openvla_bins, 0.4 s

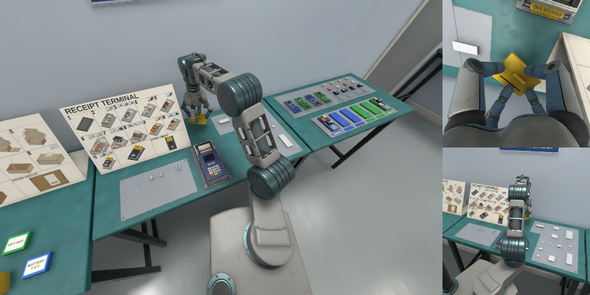R -121 -168 804, -1 55 84, -99 -13 8, 67, tips 0 -43 157, 34 0 156, 0 43 158, -22 0 152. Base. Camera 637, 0 -59 -81

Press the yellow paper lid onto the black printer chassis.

136 150 109 124 184 210 82 128 128 128 128 128 128 128 128 128 128 128 128 128 128 128
